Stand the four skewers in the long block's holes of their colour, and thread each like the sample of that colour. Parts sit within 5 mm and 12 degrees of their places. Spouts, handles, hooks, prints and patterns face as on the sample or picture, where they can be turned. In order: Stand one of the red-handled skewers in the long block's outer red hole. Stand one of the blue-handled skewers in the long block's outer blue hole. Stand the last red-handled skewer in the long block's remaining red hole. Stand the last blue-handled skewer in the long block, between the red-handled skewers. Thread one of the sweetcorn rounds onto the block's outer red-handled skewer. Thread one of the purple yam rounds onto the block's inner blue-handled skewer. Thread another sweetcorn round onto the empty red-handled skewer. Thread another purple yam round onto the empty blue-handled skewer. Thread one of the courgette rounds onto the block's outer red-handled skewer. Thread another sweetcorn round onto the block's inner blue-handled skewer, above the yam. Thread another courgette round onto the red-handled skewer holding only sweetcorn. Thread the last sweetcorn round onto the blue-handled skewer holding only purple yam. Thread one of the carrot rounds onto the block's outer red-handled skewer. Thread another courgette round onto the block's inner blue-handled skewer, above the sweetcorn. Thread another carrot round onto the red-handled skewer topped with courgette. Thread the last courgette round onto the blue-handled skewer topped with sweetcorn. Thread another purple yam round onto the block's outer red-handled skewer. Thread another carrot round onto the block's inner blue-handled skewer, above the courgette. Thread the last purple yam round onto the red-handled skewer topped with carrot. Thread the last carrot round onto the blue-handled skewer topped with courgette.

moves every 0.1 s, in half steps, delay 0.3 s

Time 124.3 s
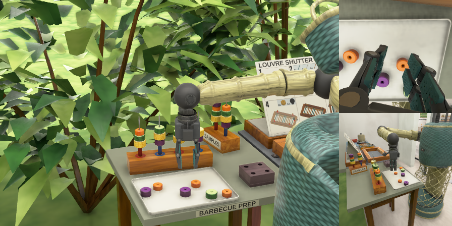C520 R511701671500600501600500500040e630638689

R502502494
hold
hold
R502510501
R505524504
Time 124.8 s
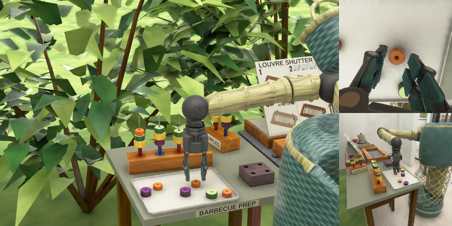C520 R516708665500600500600500501040e633642690

R505532504
R502532501
R498518499
R498504499
hold
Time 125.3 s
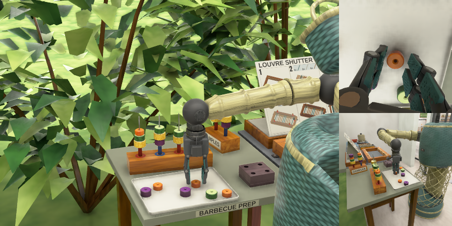C520 R517713666500600500600500501040e634645690

R501500498499500502485
R500500500
R500500500500500500500
hold
hold
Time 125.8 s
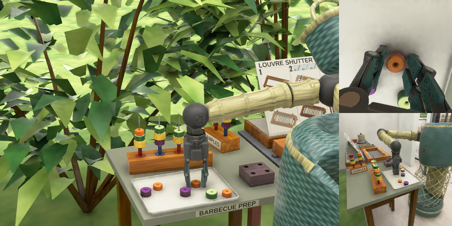C520 R517715665500600500600500501029e634646691

R500500500500500500494
hold
hold
R500484500500500500490
R499464502
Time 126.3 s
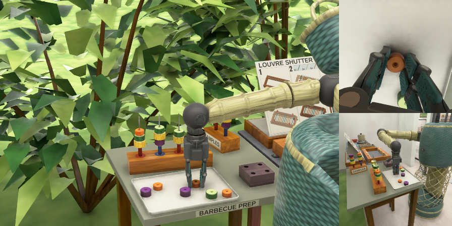C520 R517715666500600500600500501028e634646691

R497438510
R494420521e499462494
R490406533e499464494
R486404542
R484408548
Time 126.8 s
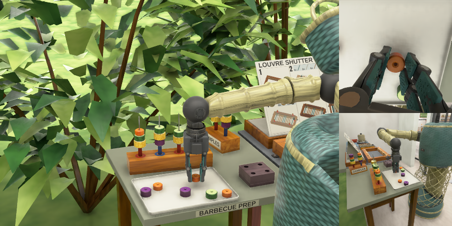C520 R516705667500600500600500501028e634639690

R482410554
R481414561
R481418566
R478426572
R475434579
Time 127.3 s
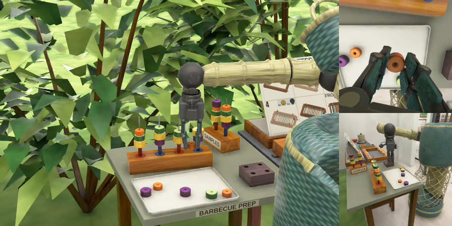C520 R512679680500600499600500501028e632628687

R476452582
R476470582
R480490563
R486502542
R493504520
